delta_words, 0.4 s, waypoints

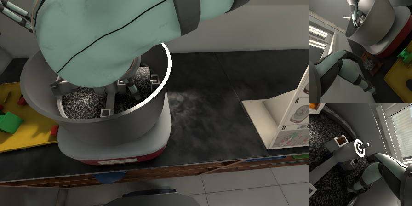R -35 247 221, 27 96 2, -7 -1 100, 72, tips 13 -3 105, 18 81 105, 4 82 106. L -352 196 345, -2 98 21, -100 0 -8, 81, tips 12 11 103, 17 -89 104, 3 -89 105. Base. Camera 439, 2 84 55, 100 -3 0

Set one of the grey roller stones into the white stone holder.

R up 1 tipaway 0 open 6t500497500i500504501m500504500 L right 0t500500501i500500500m500500500 B500500500
